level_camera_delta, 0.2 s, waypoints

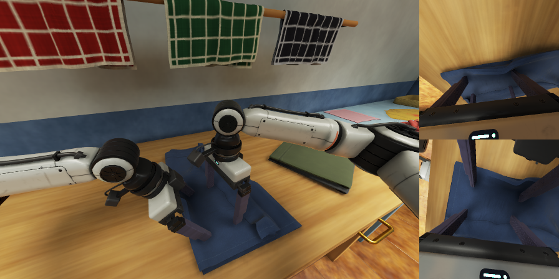R 38 363 271, 0 100 0, -52 0 86, 126. L -38 375 243, 47 86 19, -38 0 92, 128. Base. Head -8 30. Camera 1196, 0 50 87, 100 0 0

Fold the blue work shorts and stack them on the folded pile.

R500503500 L499504500500500501500 B500500500
